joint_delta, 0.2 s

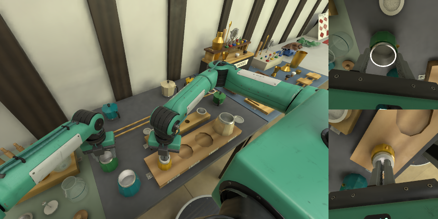R joints 86 -2 -91 107 -95 90 -27, 365 144 86, 0 0 -100, -69 -73 0, 5. L joints 100 65 -110 116 89 -79 33, 505 342 68, -1 0 -100, -29 -96 0, 54. Torso joints 586. Base. Camera 109 314 619, 62 -40 -68, -55 -84 0

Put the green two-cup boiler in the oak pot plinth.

R500500501500501500500502 L500499501498502499499490 B500500500
